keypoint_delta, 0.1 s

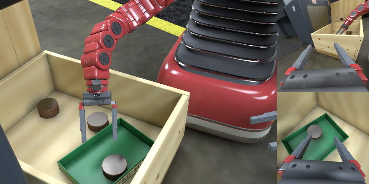R -121 617 533, 5 74 -67, -100 0 -7, 80. L 294 481 430, -98 12 -13, -12 9 99, 80. Camera 791, -1 64 77, 100 1 0

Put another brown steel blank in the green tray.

R496497522462499480464500525 L500500500
